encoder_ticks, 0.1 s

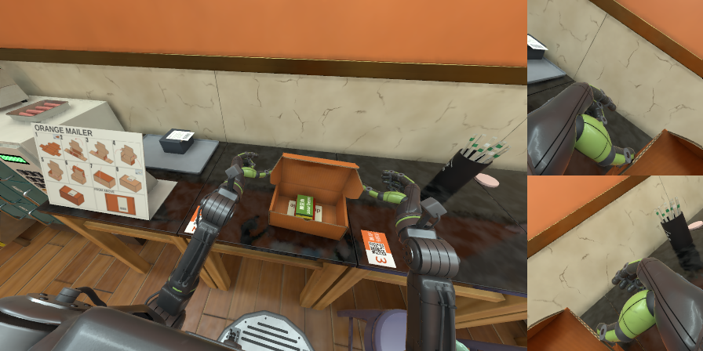R joints 2 12 2 130 5 -48 82, 521 -218 186, 77 59 -26, 63 -76 16, 66, tips 15 5 124, 21 85 125, 4 85 125, -12 86 122, -27 88 109. L joints 6 9 -15 128 -11 -52 92, 526 128 181, 73 -62 -28, -67 -73 -15, 45, tips 16 -4 124, 15 -85 126, 6 -44 74, -10 -40 66, -22 -39 60. Torso joints 339. Base. Camera 101 18 551, 70 17 -70, 23 -97 0
2074,2187,2066,3523,2109,1503,2976,66,15,5,124,21,85,125,4,85,125,-12,86,122,-27,88,109,2122,2149,1883,3504,1921,1457,3092,45,16,-4,124,15,-85,126,6,-44,74,-10,-40,66,-22,-39,60,339,0,0,2048

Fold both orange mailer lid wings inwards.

2068,2146,2052,3538,2083,1493,2957,68,17,3,124,21,85,125,4,85,125,-12,86,122,-27,88,109,2116,2121,1861,3513,1887,1448,3089,48,17,-3,124,15,-85,126,6,-44,74,-10,-40,66,-22,-39,60,339,0,0,2048
